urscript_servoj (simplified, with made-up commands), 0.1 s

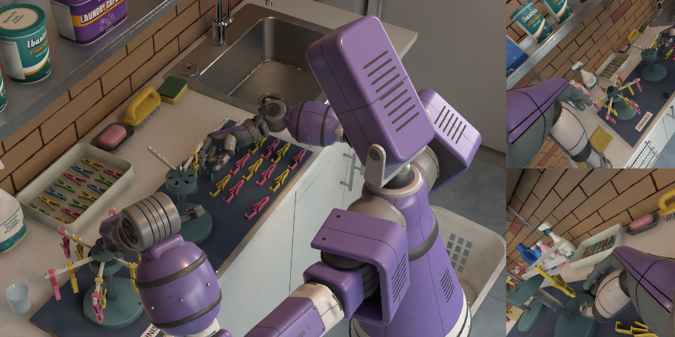R joints 41 43 -32 72 118 -49 4, 532 -172 117, -10 94 -34, 99 8 -7, 19, tips 15 30 124, 23 64 125, 6 64 125, -10 40 65. L joints 88 82 -26 101 101 -106 1, 329 399 449, 0 0 -100, -92 39 0, 90, tips 15 6 124, 23 -99 125, 6 -99 125, -10 -40 66. Torso joints 533. Base. Camera -263 1072 1477, 35 -65 -68, -88 -48 1
right: servoj([0.7167, 0.7458, -0.5550, 1.2653, 2.0633, -0.8506, 0.0719])
right: rq_move(204)
right: set_thumb([0.015, 0.030, 0.124])
right: set_index([0.023, 0.064, 0.125])
right: set_middle([0.006, 0.064, 0.125])
right: set_ring([-0.010, 0.040, 0.065])
left: servoj([1.5337, 1.4236, -0.4452, 1.7677, 1.7671, -1.8429, 0.0221])
left: rq_move(16)
left: set_thumb([0.015, 0.006, 0.124])
left: set_index([0.023, -0.099, 0.125])
left: set_middle([0.006, -0.099, 0.125])
left: set_ring([-0.010, -0.040, 0.066])
set_torso([0.533])
set_base([0.000, 0.000, 0.0000])

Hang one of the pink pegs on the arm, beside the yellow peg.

right: servoj([0.7560, 0.8502, -0.6656, 1.3914, 1.9365, -0.7609, 0.1882])
right: set_ring([-0.010, 0.040, 0.066])
left: servoj([1.5358, 1.4234, -0.4440, 1.7675, 1.7671, -1.8444, 0.0221])
left: set_index([0.024, -0.099, 0.126])
left: set_middle([0.006, -0.100, 0.126])
left: set_ring([-0.010, -0.041, 0.066])
set_base([0.000, 0.000, 0.0001])
